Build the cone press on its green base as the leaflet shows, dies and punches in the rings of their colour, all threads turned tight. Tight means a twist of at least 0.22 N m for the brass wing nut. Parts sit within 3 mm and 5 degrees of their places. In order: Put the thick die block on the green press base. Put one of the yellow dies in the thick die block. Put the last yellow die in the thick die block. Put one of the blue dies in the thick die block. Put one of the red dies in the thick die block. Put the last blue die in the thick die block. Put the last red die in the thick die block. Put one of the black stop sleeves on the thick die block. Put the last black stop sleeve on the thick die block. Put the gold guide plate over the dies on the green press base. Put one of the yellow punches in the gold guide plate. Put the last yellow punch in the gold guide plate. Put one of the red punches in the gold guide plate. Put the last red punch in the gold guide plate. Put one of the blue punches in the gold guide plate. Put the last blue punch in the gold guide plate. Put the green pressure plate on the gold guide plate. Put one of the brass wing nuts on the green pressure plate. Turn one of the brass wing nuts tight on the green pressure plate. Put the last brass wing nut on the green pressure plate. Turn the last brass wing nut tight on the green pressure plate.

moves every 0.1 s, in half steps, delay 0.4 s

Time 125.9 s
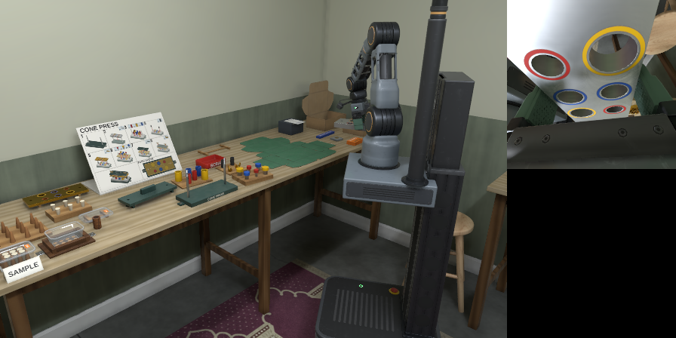C521 R620626719520598490546500589092e622524659

B558505582
B556505579
B554505575
B551504571
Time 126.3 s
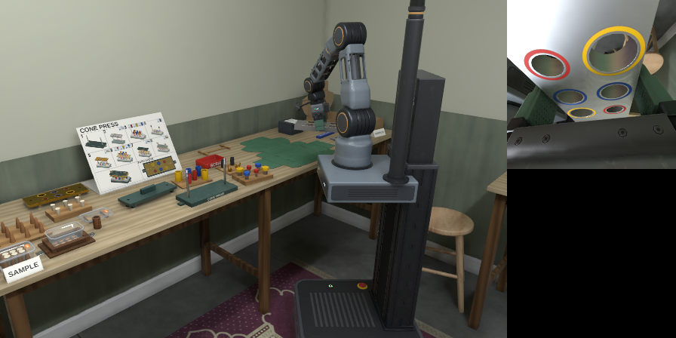C521 R573626715521598495522500598092e591524658

B548504565
B544504561
B541503557
B537503549
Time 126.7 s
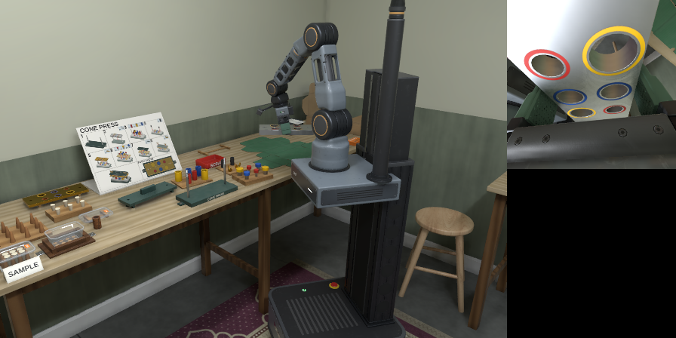C521 R533626701522598501498500600092e563524649

B533502543
B528502538
B523502530
B518502524
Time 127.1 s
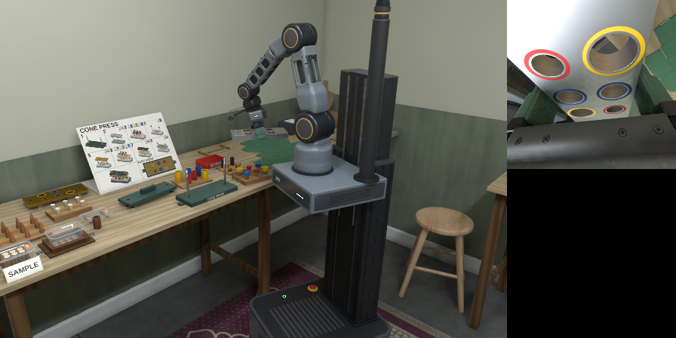C521 R505626685521598504481500598092e543524638

B513501516
R502496501 B508501510
hold
hold
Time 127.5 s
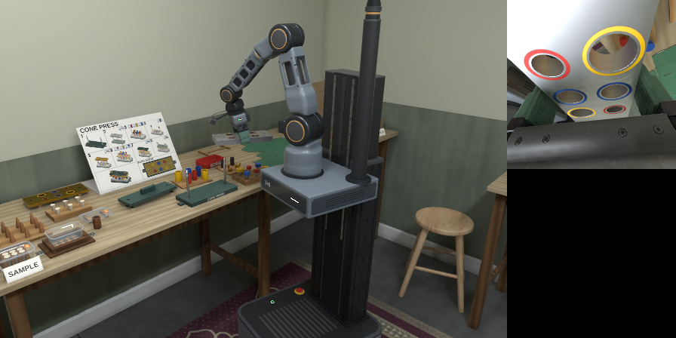C521 R489626672521598507470500595092e531524629

hold
hold
hold
B500500500 E495500
